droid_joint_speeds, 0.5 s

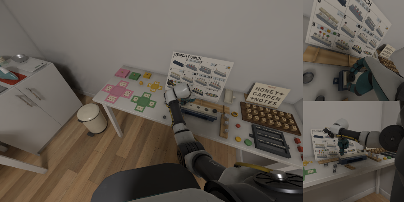R joints 24 1 77 -30 -81 57, 539 -326 883, 0 0 -100, 53 -85 -1, 33, tips 14 23 124, 24 71 125, 6 70 126, -10 41 64, -22 39 58. Torso joints 419. Base. Camera 70 -16 1517, 63 -11 -77, -17 -99 0

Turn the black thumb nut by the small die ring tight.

[-0.14, 0.50, 0.32, 1.62, 0.24, -1.97, 0.66, 0.000, 0.000, 0.000, 0.000, 0.000, 0.000, 0.000, 0.000, 0.000, 0.000, -0.002, 0.005, 0.000, 0.001, 0.002, 0.000, 0.000, 0.000, 0.000]
